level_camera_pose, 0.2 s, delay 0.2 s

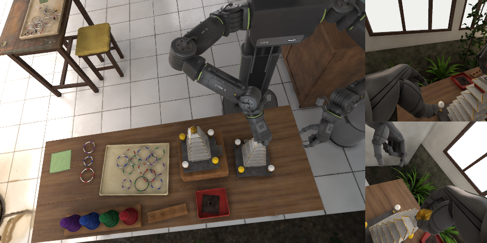R 187 937 339, 0 100 0, 44 0 -90, 18, tips 11 24 104, 19 54 105, 5 55 105, -9 36 47, -18 35 43. L 350 959 332, -64 77 -1, -2 0 100, 28, tips 12 -11 104, 12 -67 105, 5 -36 62, -8 -34 55, -18 -33 50. Base. Camera 2073, -12 90 41, 99 14 0
R547734335500600500544500410018t500500500i500500500m500500500r500500500l500500500 L587740333436577499498500600028t500500500i500500500m500500500r500500500l500500500 B500500500

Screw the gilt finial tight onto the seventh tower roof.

R547733335500600500544500410003t502512497i499495498m500493498l501500500 L587740333436577498498500600028i500499500m500499499
